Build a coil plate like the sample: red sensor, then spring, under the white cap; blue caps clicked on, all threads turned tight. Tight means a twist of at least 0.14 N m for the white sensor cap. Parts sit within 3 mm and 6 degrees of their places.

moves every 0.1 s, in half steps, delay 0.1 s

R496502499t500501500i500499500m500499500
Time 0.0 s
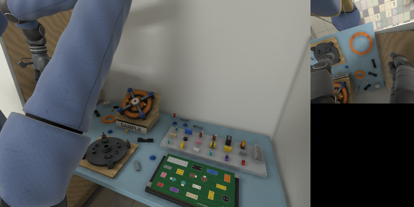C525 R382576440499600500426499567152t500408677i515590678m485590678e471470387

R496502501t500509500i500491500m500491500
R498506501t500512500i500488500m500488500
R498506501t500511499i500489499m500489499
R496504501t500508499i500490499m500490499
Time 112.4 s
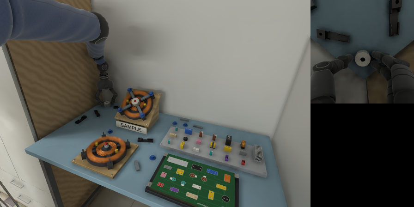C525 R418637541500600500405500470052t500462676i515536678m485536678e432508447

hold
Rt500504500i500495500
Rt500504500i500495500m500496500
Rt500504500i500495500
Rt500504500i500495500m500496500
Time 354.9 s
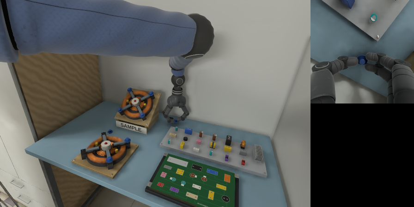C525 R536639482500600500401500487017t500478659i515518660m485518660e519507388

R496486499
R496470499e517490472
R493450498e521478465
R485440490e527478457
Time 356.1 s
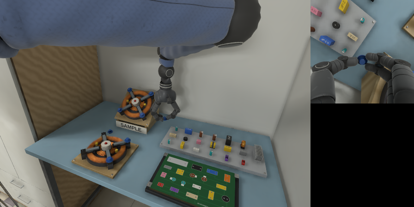C525 R516620454501600501401501488017t500478659i515518660m485518660e533494363

R421498420
R412500431
R404504446
R396504463
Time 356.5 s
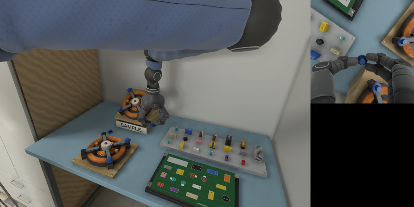C525 R499619438500600501401501488017t500478659i515518660m485518660e536494352

R391504481499500502500e507508475
R387506497e502506493
R388506507
R389508511
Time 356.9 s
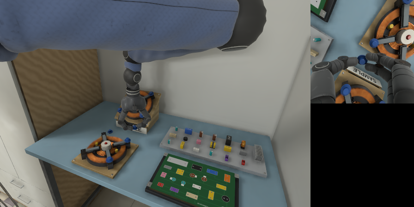C525 R476620434500600501401500488017t500478659i515518660m485518660e534496359

R389510513499500502500
R390512517e494498516
R398512512e490482522
R405514508e494498510
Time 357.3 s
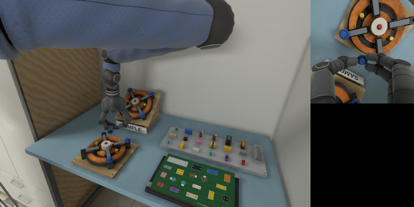C525 R453622437499600501401499489017t500478659i515518660m485518660e526498377

R425516500e510518483
R451518495e523518462
R475518493
R491514498
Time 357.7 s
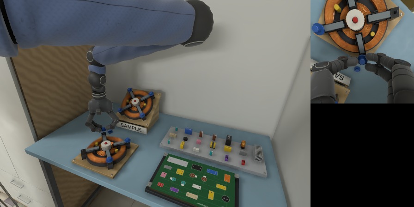C525 R439625437499600501401499489017t500478659i515518660m485518660e518499390

hold
hold
hold
hold
hold
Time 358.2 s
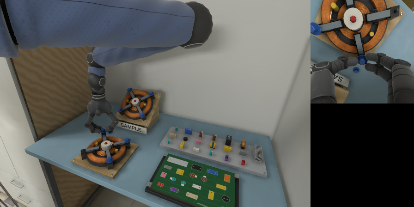C525 R439626437499600501401499488017t500478659i515518660m485518660e517500390

hold
R500504500
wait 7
R498504499
R498506499
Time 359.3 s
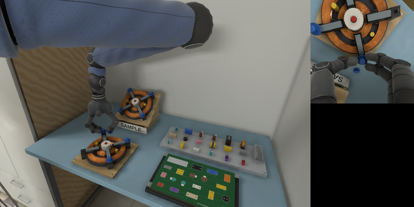C525 R439627437499600501401499488017t500478659i515518660m485518660e518500390

R498506501
R496506501
R496508501
R498510501
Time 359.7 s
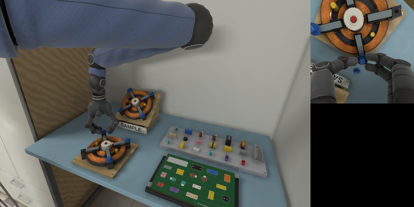C525 R439627436499600501401499488017t500478659i515518660m485518660e518501390

R498510501
R498510501
hold
hold
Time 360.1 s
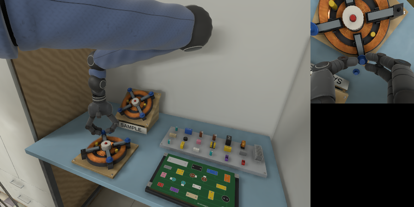C525 R439629437499600501401499488017t500478659i515518660m485518660e518502390

hold
R498508499
R498514499
R498518501
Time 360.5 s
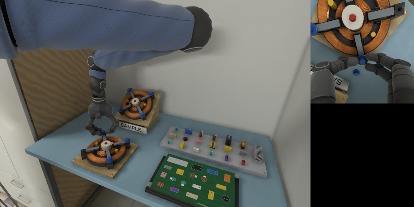C525 R439630436499600501401499489015t500479658i515516659m485517660e518503390

R496520501t500504499i500497499m500497499
R496522499t500503500i500498500
R496522499
hold
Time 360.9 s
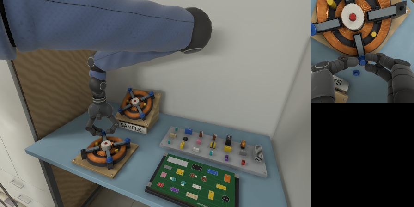C525 R439631437499600501401499489015t500479657i515516658m485517658e517504390

hold
R496512499
R496504499
R496500499501500502500
R496498499
R496498499
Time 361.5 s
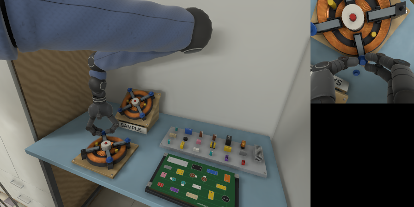C525 R439630437498600501401499489015t500479658i515516660m485517660e518503390

hold
hold
R495498497500500500500
hold
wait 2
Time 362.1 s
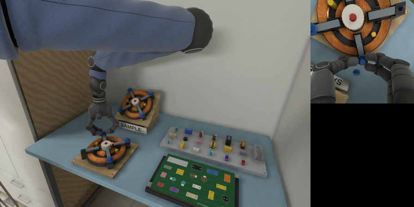C525 R439630437499600501401499489014t500479658i515516660m485517660e518503389

Rt500502499m500498499
Rt500501500i500499500m500499500
Rt500499500i500501500m500501500
Rt500497500i500503500m500503500
Rt500496500i500505500m500505500
Rt500493500i500510500m500509500
Rt500494500i500514500m500512500
R496500501i500509500m500512499
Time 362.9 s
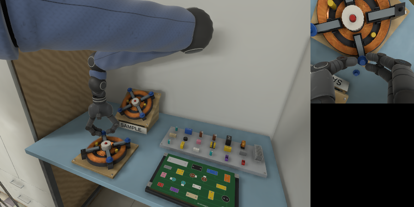C525 R439630436498600501401498489023t500475659i515520660m485520661e518503389

Ri500504500m500505500
Rm500500499
R499500502i500499500m500498500
R499492502m500498500
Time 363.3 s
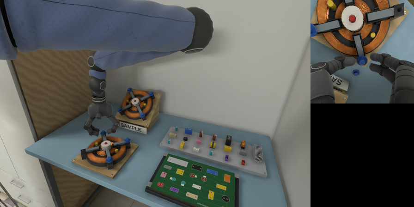C525 R439630436498600501401498489036t500471659i515528660m485530660e518503389

R497484503
R496476501
R496476499
R498482501
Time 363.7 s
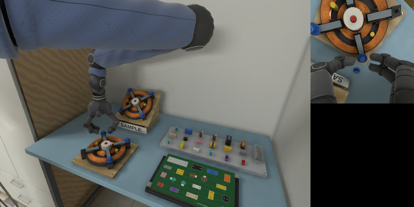C525 R439626436498600501401498489035t500471659i515528660m485528660e518501389

R499490502
hold
hold
R498506513500504500500t500497500i500503500m500503500
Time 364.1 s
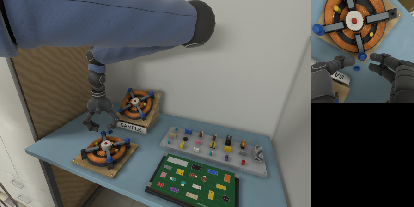C525 R439623436498600501401498489034t500471659i515528660m485528660e519499389

R499510527499506498500
R502520551498510499500
R502530574498514499500e514518477
R504538580499516498500e508520485
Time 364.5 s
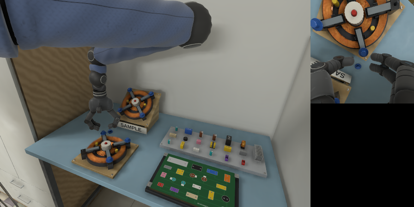C525 R440625442499600501400499493040t500468659i515530660m485530660e516501392

R504540574499516498500
R503538553501512498500
R500532531502506499500
R499524511502502499500
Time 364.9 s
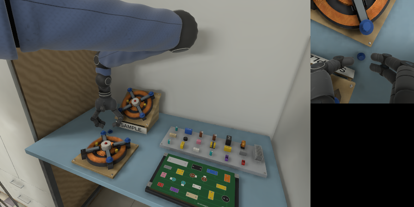C525 R441633458500600499400500504040t500468659i515530660m485531660e510506400

R499516502
R498508501
hold
R496502501
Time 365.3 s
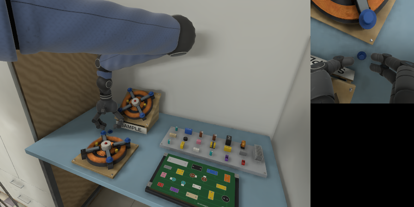C525 R441637459500600500400500505040t500468659i515530660m485531660e509508400

hold
hold
hold
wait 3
R501510498
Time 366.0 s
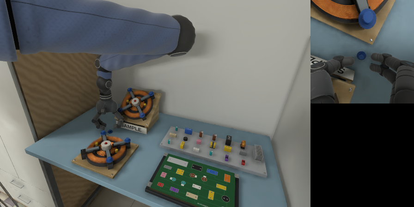C525 R441637459500600500400500505040t500468659i515530660m485531660e509508401

R503520497
R501526498
R499528498
R498524499
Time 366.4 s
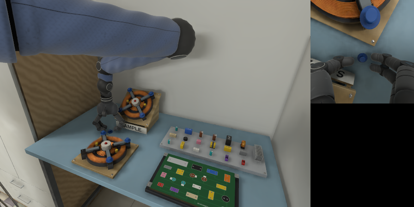C525 R442641459500600500400500505040t500468659i515530660m485531660e509510400

R498514501
R498506501
R498504501
hold
hold
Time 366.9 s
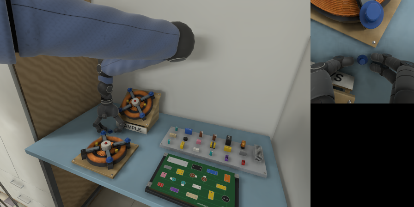C525 R442643459500600500400500505040t500468659i515530660m485530660e509513400

Rt500507500i500495500m500495500
hold
hold
Ri500495500m500496500
Rt500501500m500496500
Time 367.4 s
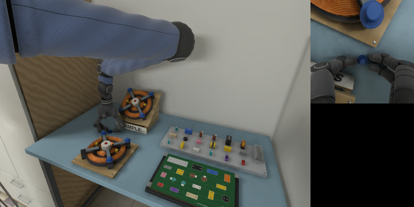C525 R442643459500600500400500505029t500474658i515526660m485526660e509513400

Rt500501500i500495500m500496500
Rt500503500i500496500m500496500
Ri500496500m500496500
Rt500504500i500496500m500496500
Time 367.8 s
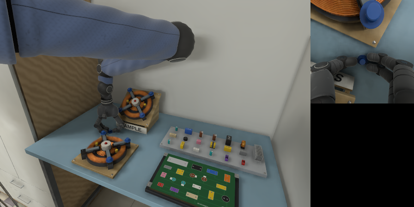C525 R442643459500600500400500505022t500476658i515520660m485521660e509513400

Rt500503500i500496500m500496500
Rt500504500i500496500m500496500
Rt500500499i500499500m500499500
Rt500503498i500498499m500498499
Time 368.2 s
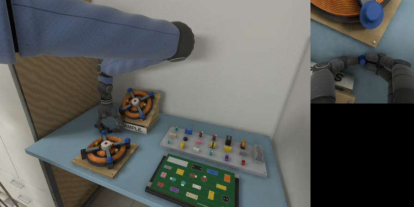C525 R442643459500600500400500505017t500478659i515518660m485519660e509512400

Rt500505496i500496497m500496497
R498500501t500506497
R498492501t500507497i500494498m500494498
R498484501
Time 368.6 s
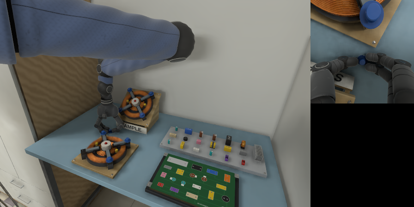C525 R442643459500600500400500505017t500478658i515518660m485519660e509513400

R498480501e540482451
R498484501i500494497e540482451
hold
hold
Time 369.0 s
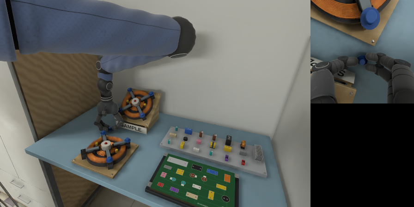C525 R442639459500600500400500505017t500478659i515517660m485518660e509509400

hold
hold
R498488501
R496472499
R493456490
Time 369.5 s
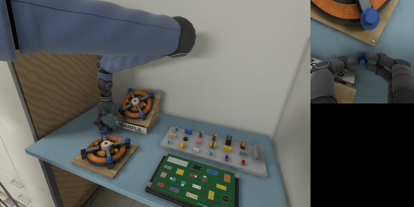C525 R442638459500600500400500505017t500478659i515517660m485518660e509509400

R489446474
R481444447e560462425
R474452424
R471464411498498501500e563474414
